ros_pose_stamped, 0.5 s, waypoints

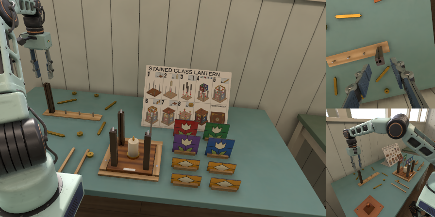R 609 262 220, 1 1 -100, -1 100 1, 46. Base. Camera -325 -319 657, 86 2 -51, 7 -99 8
pose: {position: {x: 0.6088, y: 0.2618, z: 0.2197}, orientation: {x: -0.004, y: 1.000, z: 0.003, w: 0.005}}
gripper: {position: 0.0458}
base: {forward: 0.0000, left: 0.0000, turn_left: 0.000}

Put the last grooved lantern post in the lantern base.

pose: {position: {x: 0.6092, y: 0.2603, z: 0.1623}, orientation: {x: 0.000, y: 1.000, z: 0.001, w: 0.004}}
base: {forward: -0.0001, left: -0.0002, turn_left: 0.000}
